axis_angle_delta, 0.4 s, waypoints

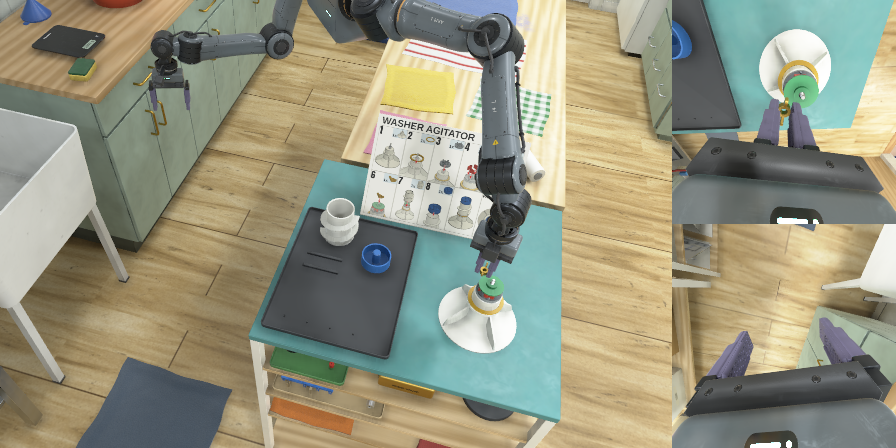R 529 -203 73, 8 13 -99, 97 -23 4, 94. L -13 816 212, 0 0 -100, -63 77 0, 17. Base. Camera 638 1391 1238, -28 -60 -75, -93 37 4

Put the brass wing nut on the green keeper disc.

right position: 0.0 0.0 0.0
left position: -2.5 1.5 -1.7; rotation: 0.64 0.30 -0.71 0.7; gripper: 0.7
base: 0.0 0.0 0.0
